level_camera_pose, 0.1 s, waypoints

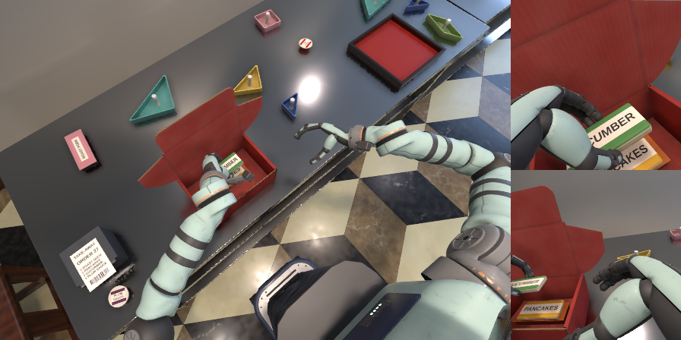R 127 637 328, -74 57 -34, -42 0 91, 69, tips 12 -2 105, 18 80 105, 3 80 105. L -92 687 293, 28 91 30, 63 6 -77, 41, tips 14 -12 104, 17 -65 105, 3 -65 105. Base. Camera 826, -1 92 38, 100 1 0
R532659332426557466458500591069t500500500i500500500m500500500 L477672323528591530563506423041t500500500i500500500m500500500 B500500500

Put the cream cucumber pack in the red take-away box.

R532659332426558465458500591070m500501500 L477672323528591530562506422027t500490499i500507499m500503500
